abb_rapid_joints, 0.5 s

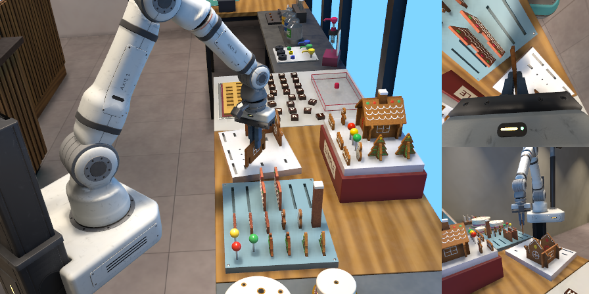R joints 17 28 112 0 39 -25, 524 -144 125, 0 0 -100, -13 99 0, 6. Torso joints 506. Base. Camera -428 -853 874, 63 56 -54, 64 -77 -6
MoveAbsJ [17.1,28.2,112.5,-0.3,39.5,-24.5], vmax, fine, tool0;
g_MoveTo 6.1;
Set_torso [505.9];
Set_base [0.0,0.0,0.0];

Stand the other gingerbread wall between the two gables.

MoveAbsJ [12.1,32.7,100.4,-0.1,47.0,2.5], vmax, fine, tool0;
g_MoveTo 0.5;
